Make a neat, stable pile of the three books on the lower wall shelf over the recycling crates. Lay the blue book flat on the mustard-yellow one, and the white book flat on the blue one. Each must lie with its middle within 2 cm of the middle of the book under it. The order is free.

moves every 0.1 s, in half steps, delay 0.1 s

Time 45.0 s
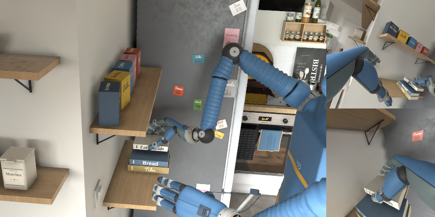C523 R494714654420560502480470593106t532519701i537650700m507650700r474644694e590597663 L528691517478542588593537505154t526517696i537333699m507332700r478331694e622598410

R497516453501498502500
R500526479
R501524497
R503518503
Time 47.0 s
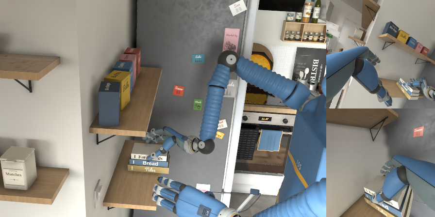C523 R493720645419559501479470593120t531508700i537654700m507654700r475653694e586602658 L528691517478542588593537505154t526517696i537333699m507332700r478331694e622598410

R521448501e519466515
R534432500t498496499
R558430498t499498499
R578434496t499498499
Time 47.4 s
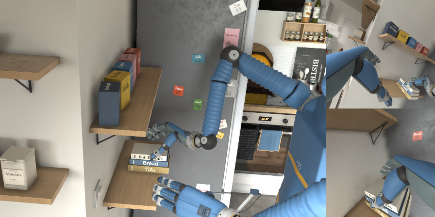C523 R497711645419559501479470593129t527498699i537653700m507654700r477654694e591593660 L528691517479542588593537505154t526517696i537333699m507332700r478331694e622598410

R599446495
R609460494
R614468495
R609472494
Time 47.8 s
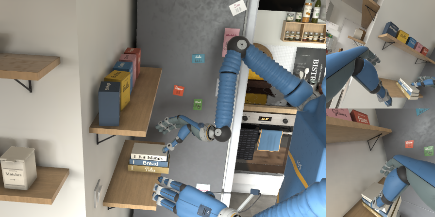C523 R515701644419559501479470593131t527496698i537653700m507654700r477654694e597584662 L528691517478541588593537505154t526517696i537333699m507332700r478331694e622598410

R597474496
R581480497
R558486498
R538492500
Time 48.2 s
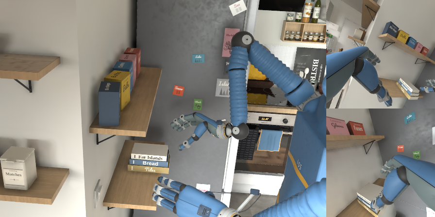C523 R532697643419559501479470593131t527496698i537653700m507654700r477654694e600580661 L528691517478542588593537505154t526517696i537333699m507332700r478331694e622598410

hold
R507498502
hold
hold
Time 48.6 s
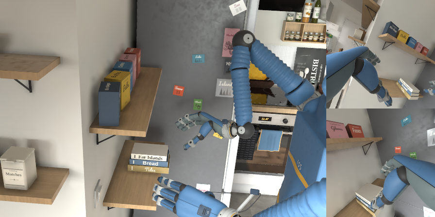C523 R535696642419559501479469593131t527496698i537653700m507654700r477654694e601580661 L528691517478542588593537505154t526517696i537333699m507332700r478331694e622598410

hold
hold
hold
hold
